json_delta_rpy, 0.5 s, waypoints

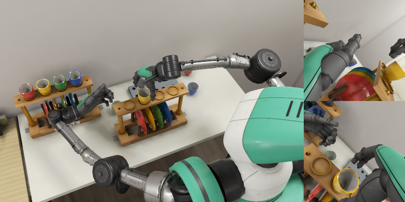R 480 179 1107, -2 5 -100, 97 26 0, 74, tips 15 1 125, 24 91 126, 6 90 125, -10 41 60, -22 40 54. L 536 302 1015, -55 -83 0, -83 55 0, 0, tips 64 -95 80, 23 -80 105, 5 -84 111, -13 -78 106, -32 -69 91. Base. Camera -158 435 1946, 55 -25 -80, -39 -92 2

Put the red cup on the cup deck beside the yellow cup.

{"right": {"position": {"x": 34.4, "y": -47.0, "z": 30.0}, "rotation": {"roll": -3.7, "pitch": -1.2, "yaw": 4.7}, "grip": 0.84, "thumb": {"thumb_x": 0.0, "thumb_y": -2.2, "thumb_z": -0.1}, "index": {"index_x": 0.0, "index_y": 3.1, "index_z": -0.1}, "middle": {"middle_x": 0.0, "middle_y": 4.2, "middle_z": -0.1}, "ring": {"ring_x": 0.0, "ring_y": -0.2, "ring_z": 4.6}, "little": {"little_x": 0.8, "little_y": -1.2, "little_z": 4.2}}, "left": {"position": {"x": 0.1, "y": -0.2, "z": 0.3}, "rotation": {"roll": 0.2, "pitch": 0.3, "yaw": 0.2}, "thumb": {"thumb_x": -0.2, "thumb_y": 0.4, "thumb_z": -0.3}, "index": {"index_x": 0.0, "index_y": 0.0, "index_z": -0.1}, "middle": {"middle_x": -0.1, "middle_y": 0.5, "middle_z": 0.3}, "ring": {"ring_x": 0.5, "ring_y": 0.6, "ring_z": 0.0}, "little": {"little_x": 0.0, "little_y": -0.1, "little_z": 0.1}}}
